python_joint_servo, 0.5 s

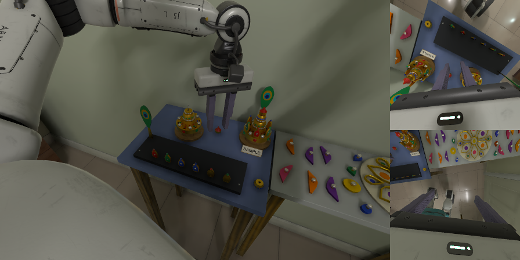R joints 155 25 -126 81 -35 102 -138, 404 -175 362, 0 0 -100, 0 -100 0, 128. L joints 121 43 -119 97 -69 81 98, 477 239 102, 0 0 -100, -79 62 1, 35. Torso joints 215. Base. Head 38 43. Camera 135 52 437, 58 46 -68, 62 -78 0
right.servo_j([2.712, 0.443, -2.196, 1.406, -0.617, 1.778, -2.412])
right.gripper.move(0.128)
left.servo_j([2.109, 0.756, -2.077, 1.694, -1.202, 1.421, 1.713])
left.gripper.move(0.035)
torso.move(0.215)
base.move(0.000, 0.000, 0.000)
head.move(0.671, 0.746)

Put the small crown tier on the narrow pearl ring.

right.servo_j([2.712, 0.444, -2.196, 1.406, -0.616, 1.778, -2.412])
left.servo_j([2.038, 0.497, -2.040, 1.727, -1.188, 1.297, 2.185])
